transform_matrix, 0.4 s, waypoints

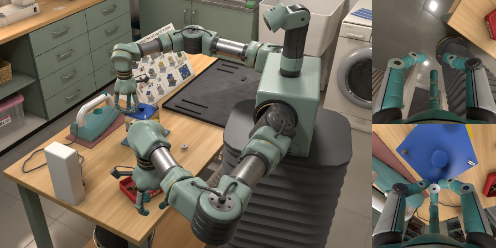R 637 -127 159, 0 0 -100, -25 97 0, 20, tips 0 -17 145, 16 9 145, -15 9 146. L 336 403 225, 0 0 -100, 71 -70 0, 37, tips 0 27 146, 23 -13 146, -23 -13 146. Base. Camera 15 1153 1060, 23 -79 -57, -96 -28 0
right matrix: -0.969 -0.249 0.002 0.637 -0.249 0.969 0.004 -0.127 -0.003 0.004 -1.000 0.159; gripper: 0.020; thumb: 0.000 -0.017 0.145; index: 0.016 0.009 0.145; middle: -0.015 0.009 0.146
left matrix: 0.700 0.714 -0.001 0.336 0.714 -0.700 0.001 0.403 0.000 -0.002 -1.000 0.225; gripper: 0.037; thumb: 0.000 0.027 0.146; index: 0.023 -0.013 0.146; middle: -0.023 -0.013 0.146
base: 0.000 0.000 0.000

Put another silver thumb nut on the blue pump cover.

right matrix: -0.665 0.747 0.005 0.637 0.747 0.665 0.007 -0.129 0.002 0.008 -1.000 0.158; gripper: 0.005; thumb: 0.000 -0.008 0.141; index: 0.000 0.001 0.137; middle: 0.000 -0.001 0.138
left matrix: 0.700 0.714 -0.001 0.336 0.714 -0.700 0.003 0.403 0.001 -0.003 -1.000 0.225; thumb: 0.000 0.026 0.146
